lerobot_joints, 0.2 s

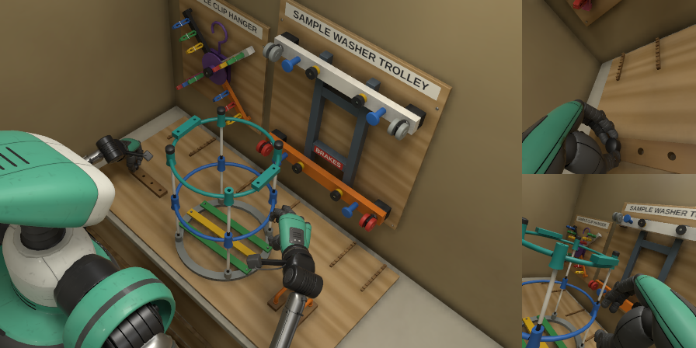R joints 3 47 8 123 89 -54 -12, 446 -185 1133, 22 58 -79, 73 44 53, 32, tips 15 23 124, 24 70 125, 7 70 125, -10 40 66, -21 39 59. L joints -1 35 -2 102 6 -67 48, 471 409 867, 6 4 -100, -82 -56 -7, 14, tips 14 -32 124, 24 -60 124, 5 -61 124, -10 -40 58, -21 -40 53. Torso joints 359. Base. Camera -187 -659 2204, 51 43 -75, 69 -73 6
{"right_j1.pos": 2.7, "right_j2.pos": 46.6, "right_j3.pos": 8.4, "right_j4.pos": 122.9, "right_j5.pos": 89.3, "right_j6.pos": -54.3, "right_j7.pos": -12.0, "right_grip.pos": 33, "right_thumb_x.pos": 15.4, "right_thumb_y.pos": 23.5, "right_thumb_z.pos": 124.1, "right_index_x.pos": 24.0, "right_index_y.pos": 69.6, "right_index_z.pos": 125.4, "right_middle_x.pos": 6.7, "right_middle_y.pos": 70.5, "right_middle_z.pos": 124.8, "right_ring_x.pos": -9.9, "right_ring_y.pos": 40.2, "right_ring_z.pos": 65.7, "right_little_x.pos": -21.0, "right_little_y.pos": 39.3, "right_little_z.pos": 59.2, "left_j1.pos": -0.7, "left_j2.pos": 35.0, "left_j3.pos": -2.1, "left_j4.pos": 102.2, "left_j5.pos": 5.7, "left_j6.pos": -67.0, "left_j7.pos": 47.7, "left_grip.pos": 15, "left_thumb_x.pos": 14.1, "left_thumb_y.pos": -31.7, "left_thumb_z.pos": 124.0, "left_index_x.pos": 23.6, "left_index_y.pos": -60.3, "left_index_z.pos": 124.5, "left_middle_x.pos": 5.4, "left_middle_y.pos": -61.0, "left_middle_z.pos": 124.0, "left_ring_x.pos": -9.8, "left_ring_y.pos": -40.5, "left_ring_z.pos": 58.1, "left_little_x.pos": -21.3, "left_little_y.pos": -39.9, "left_little_z.pos": 52.8, "t1.pos": 358.8, "forward.pos": 0.0, "left.pos": 0.0, "turn_left.pos": 0.0}

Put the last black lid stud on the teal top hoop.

{"right_j1.pos": 2.7, "right_j2.pos": 45.8, "right_j3.pos": 7.8, "right_j4.pos": 120.1, "right_j5.pos": 92.7, "right_j6.pos": -56.1, "right_j7.pos": -18.7, "right_grip.pos": 26, "right_thumb_x.pos": 15.4, "right_thumb_y.pos": 27.5, "right_thumb_z.pos": 124.1, "right_index_x.pos": 24.0, "right_index_y.pos": 67.2, "right_index_z.pos": 125.4, "right_middle_x.pos": 6.7, "right_middle_y.pos": 66.4, "right_middle_z.pos": 124.8, "right_ring_x.pos": -10.0, "right_ring_y.pos": 40.2, "right_ring_z.pos": 65.8, "right_little_x.pos": -21.4, "right_little_y.pos": 39.3, "right_little_z.pos": 58.5, "left_j1.pos": -1.2, "left_j2.pos": 36.7, "left_j3.pos": -0.1, "left_j4.pos": 107.0, "left_j5.pos": 9.8, "left_j6.pos": -70.3, "left_j7.pos": 45.5, "left_grip.pos": 0, "left_thumb_x.pos": 17.1, "left_thumb_y.pos": -49.7, "left_thumb_z.pos": 118.0, "left_index_x.pos": 22.2, "left_index_y.pos": -52.1, "left_index_z.pos": 121.7, "left_middle_x.pos": 5.4, "left_middle_y.pos": -55.0, "left_middle_z.pos": 122.0, "left_ring_x.pos": -9.8, "left_ring_y.pos": -41.4, "left_ring_z.pos": 56.4, "left_little_x.pos": -21.3, "left_little_y.pos": -40.9, "left_little_z.pos": 50.9, "t1.pos": 358.9, "forward.pos": 0.1, "left.pos": 0.0, "turn_left.pos": 0.0}
